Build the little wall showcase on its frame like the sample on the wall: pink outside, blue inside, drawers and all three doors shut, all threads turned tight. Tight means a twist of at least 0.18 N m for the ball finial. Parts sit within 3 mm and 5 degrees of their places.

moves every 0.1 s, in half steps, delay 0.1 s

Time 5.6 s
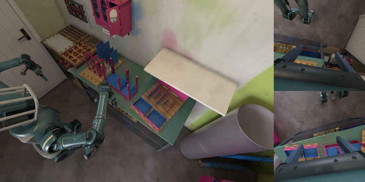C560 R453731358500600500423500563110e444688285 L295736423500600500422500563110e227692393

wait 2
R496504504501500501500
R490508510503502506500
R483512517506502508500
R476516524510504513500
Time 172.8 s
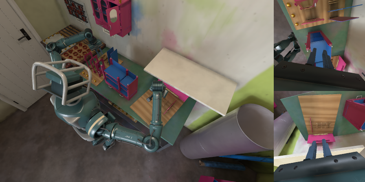C560 R546696361526591532417504556020e523680277 L421715475525597499585479549022e340680452

B505473535
B504478528
B502484519
B501492510
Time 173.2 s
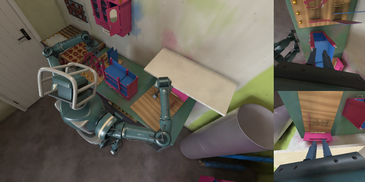C560 R553697369522591534412504547020e538680283 L417715470525597501579479557022e338680438

hold
hold
hold
hold
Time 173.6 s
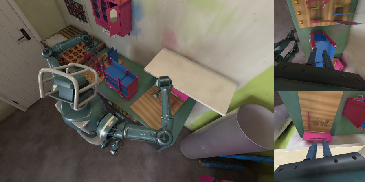C560 R553696370522591534412504547020e541680284 L416715470525597502579479558022e338680436

hold
L501504508500492500508
L502508518499482498500
L506512528497474499500
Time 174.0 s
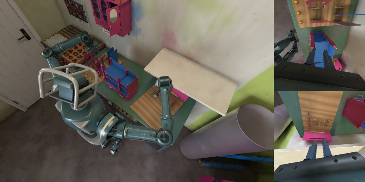C560 R553696370522591534412504547020e541680284 L417716471525597503576479561030e338680436

L508516533497468499500
L509518537499464496500
L507518538499462496500
L505516539497464497500
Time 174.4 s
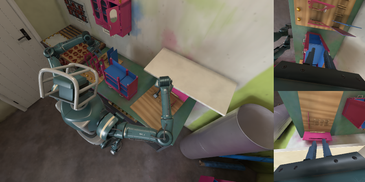C560 R553696370522591534412504547020e541680284 L418719478526596507559478578030e340681437

L505516539497464497500
L507516538499462496500
L507518538499462496500e512496504
L507518538498464494500e515494505
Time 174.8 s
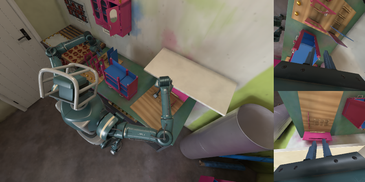C560 R553696370522591534412504547020e541680284 L420723486525596512535479591030e343681438

L508516540497464492500
L507518538497464492500
L507516538498464494500
L507516538500464494500
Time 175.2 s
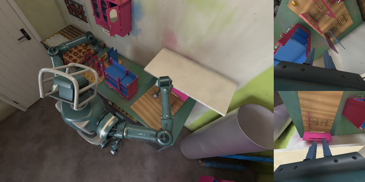C560 R553696370522591534412504547020e541680284 L421727496526595518504480598030e347681440

L507516538499464492500
L507518538497464492500
L507516538497464492500
L507516538497464492500
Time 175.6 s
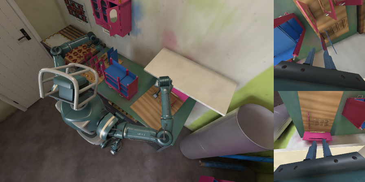C560 R553696370522591534412504547020e541680284 L423730504526594524477482596030e351682442

L507516538499466490500e522500507
L507518538499466490500
L507516538499464490500
L507518538499464490500
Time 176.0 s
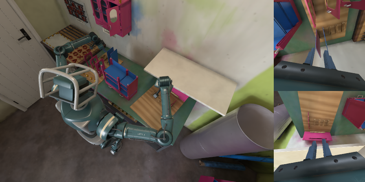C560 R553696370522591534412504547020e541681284 L424734511526593528455486588030e355682443

L507516538499464490500
L507516538498464488500
L507518538498466488500
L508526540499468490500
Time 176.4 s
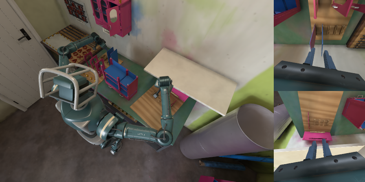C560 R553696370522591534412504547020e541681284 L425737519525591533432492573030e360684445

L511532538499472490500
L513538530500482494500
L509536520
L506522511
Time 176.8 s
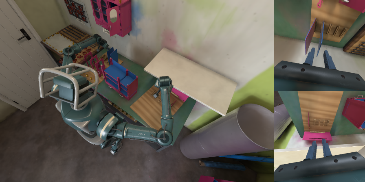C560 R553696370522591534412504547020e541681284 L428745527524590537420497560030e369689447

L503508503
hold
hold
hold
L503518508e513504502
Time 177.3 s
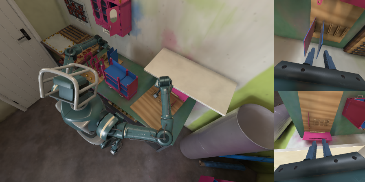C560 R553696370522591534412504547020e541681284 L428746527524590537420497560030e370690447

L505538515e527518503
L510546518e535524503
L512538515
L508520510
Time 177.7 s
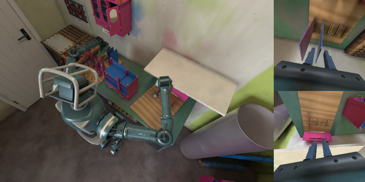C560 R553696370522591534412504547020e541680284 L430753530524590537420497561030e375693447

hold
L500500500
L500500500500500500470
hold
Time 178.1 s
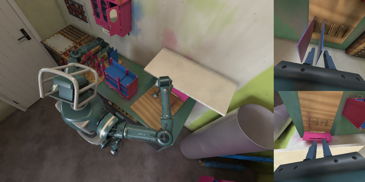C560 R553696370522591534412504547020e541680284 L430755531524590537420496561025e378695447

hold
hold
hold
hold
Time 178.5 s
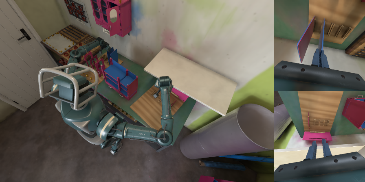C560 R553696370522591534412504547020e541680284 L431755531524590537420496561003e378695447

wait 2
L500476500
L499450498
L499428496502500499500
L497418491
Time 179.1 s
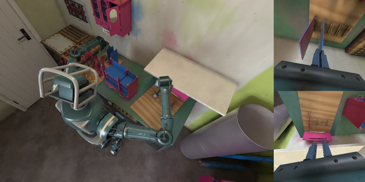C560 R553696370522591534412504547020e541680284 L430750531524590537420496561003e377693447

L493408475506500500500
L488404460509498501500e433440485
L485402450511498500500e432442482
L486404448511498500500e437452478
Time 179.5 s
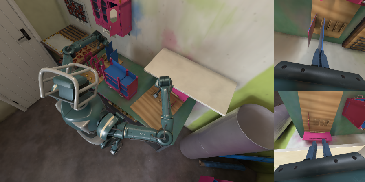C560 R553697370522591534412504547020e541680284 L429732526523588541420494560003e367682446

L485404446511498500500e443458478
L485402446511498500500e452462477
L485404446509498501500e460466476
L488406443509498501500e467468478
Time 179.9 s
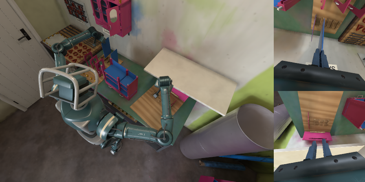C560 R553696370522591534412504547020e541680284 L426711514522585548419488558003e355673441

L496408436506500500500e473468478
L505412430504500501500
L517422422
L530432415496500501500
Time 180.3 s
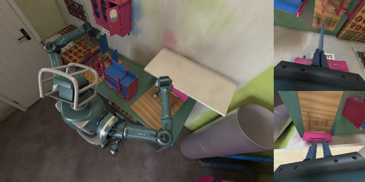C560 R553696370522591534412504547020e541680284 L425689499521582553418485556003e349664435

L540442410492500503500
L548452407490500501500e533456486
L552460407488500502500e537456485
L554464407487500500500e544460487
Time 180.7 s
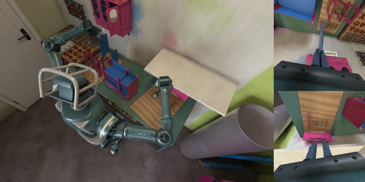C560 R553696370522591534412504547020e541680284 L432679482520585549419487556003e354658433

L559468407487502500500e548462485
L564470410489504500500e552464484
L568472410491504499500e553466483
L571476412492504496500e555468483
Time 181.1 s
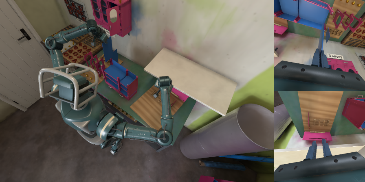C560 R553696370522591534412504547020e541680284 L445672462520589540419492558003e364650430

L575480417494506496500e557472480
L578486420498510494500e557478480
L578500426500510494500e553484483
L569516436498508494500e547492488
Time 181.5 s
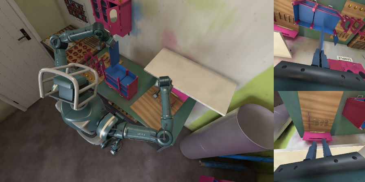C560 R553697370522591534412504547020e541680284 L461668443524590536422497562003e376644426

L544538457499506496500e525502500
L521556480e506512511
L505558496499502498500e495516517
L500548500e495514515
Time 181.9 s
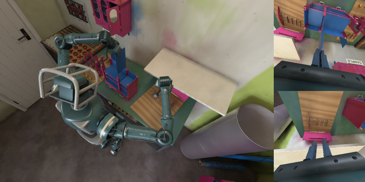C560 R553696370522591534412504547020e541680284 L471675433529590534425499566003e383643425

L500524500
L500508500
hold
hold
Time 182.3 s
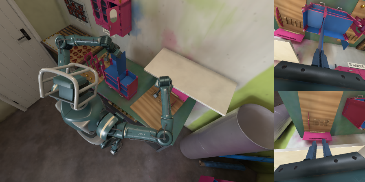C560 R553696370522591534412504547020e541680284 L471682434529590533425500566003e382646427

hold
L500504500
L503512501
L503518501
L501520502
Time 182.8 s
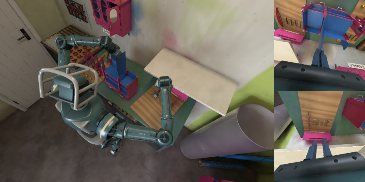C560 R553696370522591534412504547020e541680284 L471683434529590533425500566003e382646428

L498518501
L500516500
L500510500
hold
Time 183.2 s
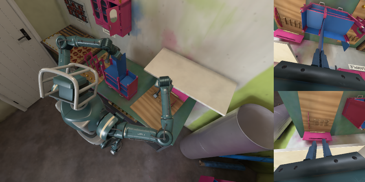C560 R553696370522591534412504547020e541680284 L472687434529590533425500566003e382647429

hold
hold
L500522500
L500550500
L500572500e500516513
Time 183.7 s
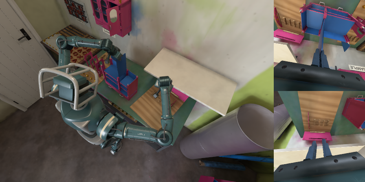C560 R553696370522591534412504547020e541680284 L472691434529590534425500566003e382649431

L499582498e502518512
L499588498e505522515
L499590498500498500500
L499590498
